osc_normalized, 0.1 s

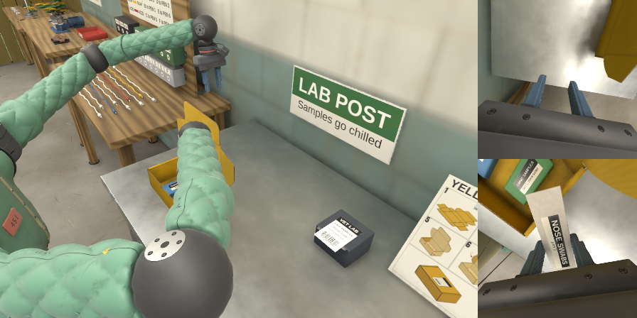R 626 -62 126, 0 0 -100, 95 -32 0, 44. L 805 355 276, 3 -17 -99, -97 -24 1, 40. Base. Camera 475 -776 787, 29 76 -59, 93 -36 -1

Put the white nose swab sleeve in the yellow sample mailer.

[-0.025, 0.123, 0.004, 0.004, -0.005, 0.112, 0.22, 0.000, 0.000, 0.000, 0.000, 0.000, 0.000, 0.28, 0.000, 0.000, 0.000]
